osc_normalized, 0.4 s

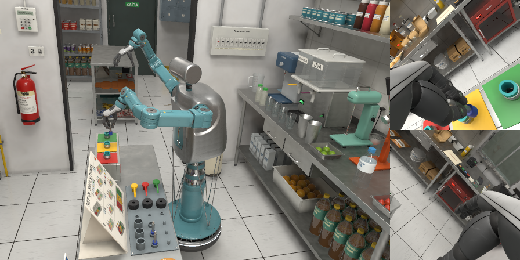R 403 -408 487, 0 0 -100, 100 0 0, 96, tips 15 -12 123, 21 106 124, 4 106 125. L 551 -23 224, -1 0 -100, -100 -7 1, 1, tips 14 -36 124, 24 -50 126, 6 -55 125. Base. Camera 731 1739 1039, -34 -84 -42, -94 34 8

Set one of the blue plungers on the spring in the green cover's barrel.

[0.000, 0.000, 0.000, 0.000, 0.000, 0.000, -1.00, 0.000, 0.000, 0.000, 0.000, 0.000, 0.000, 0.000, 0.000, 0.000, 0.070, -0.423, -0.060, 0.000, 0.000, 0.000, 1.00, 0.000, 0.000, 0.000, 0.000, 0.000, 0.000, 0.000, 0.000, 0.000, 0.000, 0.000, 0.000]
